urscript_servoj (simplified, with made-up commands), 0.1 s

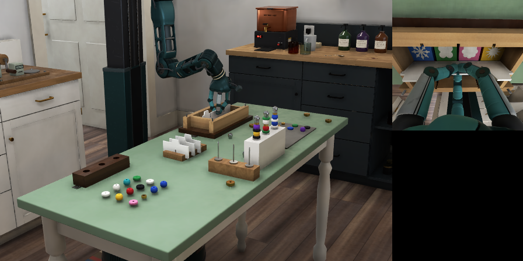R joints 27 -2 114 37 -101 120, 368 -56 67, -10 0 -99, -69 -72 7, 0, tips 0 -6 151, 6 3 152, -10 6 153. Torso joints 762. Base. Camera 980 -2064 644, -32 90 -30, 94 33 -2
servoj([0.4686, -0.0329, 1.9863, 0.6517, -1.7560, 2.0884])
rq_move(255)
set_thumb([0.000, -0.006, 0.151])
set_index([0.006, 0.003, 0.152])
set_middle([-0.010, 0.006, 0.153])
set_torso([0.762])
set_base([0.000, 0.000, 0.0000])

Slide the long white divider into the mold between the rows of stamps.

servoj([0.4801, -0.0562, 2.0068, 0.6632, -1.7246, 2.0583])
rq_move(237)
set_thumb([0.000, 0.008, 0.142])
set_index([-0.014, -0.008, 0.136])
set_middle([0.014, -0.008, 0.136])
set_base([0.000, 0.000, -0.0003])
